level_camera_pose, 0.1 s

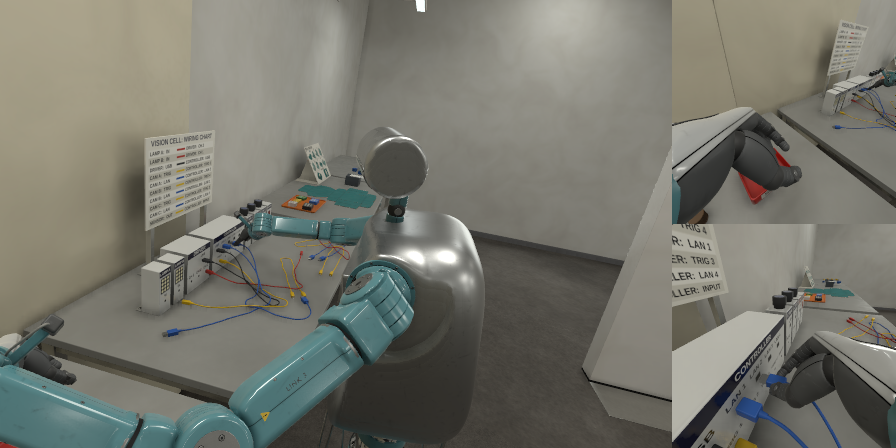R -293 596 1429, -63 76 18, 24 -3 97, 2, tips 15 35 124, 16 60 125, 7 45 62. L -360 462 508, 36 74 56, 84 0 -54, 16, tips 15 -25 124, 16 -68 125, 7 -43 74. Base. Camera 694, 5 31 95, 99 -14 0
R427649607437576518524497597002t500500500i500500500m500500500 L410615377536574556584500446016t500500500i500500500m500500500 B500500500

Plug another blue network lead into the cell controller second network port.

R427649607437576518524497597000t503530486i506468483 L410616377536574556584500446016
